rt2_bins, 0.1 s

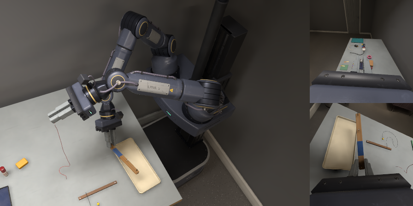R 534 98 85, 23 62 -75, 92 11 37, 17. L 738 111 466, 94 -8 -34, -11 -99 -5, 9. Camera 836 654 1240, -41 -44 -80, -82 56 11

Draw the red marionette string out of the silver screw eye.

0 120 132 124 124 139 124 255 128 127 106 129 135 126 237
